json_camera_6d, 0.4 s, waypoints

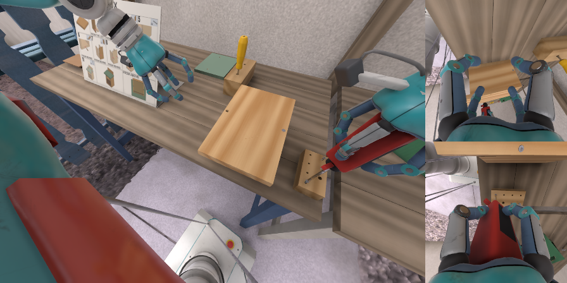R 230 14 228, -2 56 83, 95 -25 19, 34, tips 0 -25 122, 22 0 122, 0 23 122, -26 0 122. L -95 -142 379, 51 48 71, -27 -70 66, 70, tips 0 42 123, 42 0 123, 0 -42 123, -42 0 123. Base. Head 35 55. Camera 1227, 0 -57 -82
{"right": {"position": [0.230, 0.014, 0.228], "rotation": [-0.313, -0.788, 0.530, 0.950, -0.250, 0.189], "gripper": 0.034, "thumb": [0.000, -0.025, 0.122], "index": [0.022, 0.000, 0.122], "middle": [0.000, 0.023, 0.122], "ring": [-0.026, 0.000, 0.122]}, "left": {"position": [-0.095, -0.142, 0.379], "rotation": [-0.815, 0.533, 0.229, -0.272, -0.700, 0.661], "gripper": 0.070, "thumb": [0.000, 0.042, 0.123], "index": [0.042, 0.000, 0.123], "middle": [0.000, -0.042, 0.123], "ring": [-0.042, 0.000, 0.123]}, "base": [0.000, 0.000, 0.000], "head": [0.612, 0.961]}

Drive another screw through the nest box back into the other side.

{"right": {"position": [0.229, 0.017, 0.228], "rotation": [-0.593, -0.673, 0.442, 0.805, -0.485, 0.342], "gripper": 0.019, "thumb": [0.000, 0.015, 0.091], "index": [-0.025, 0.000, 0.073], "middle": [0.000, -0.025, 0.073], "ring": [0.024, 0.000, 0.072]}, "left": {"position": [-0.095, -0.142, 0.379], "rotation": [-0.815, 0.533, 0.229, -0.272, -0.700, 0.661], "gripper": 0.070, "thumb": [0.000, 0.042, 0.123], "index": [0.043, 0.000, 0.123], "middle": [0.000, -0.041, 0.123], "ring": [-0.043, 0.000, 0.123]}, "base": [0.000, 0.000, 0.000], "head": [0.612, 0.961]}
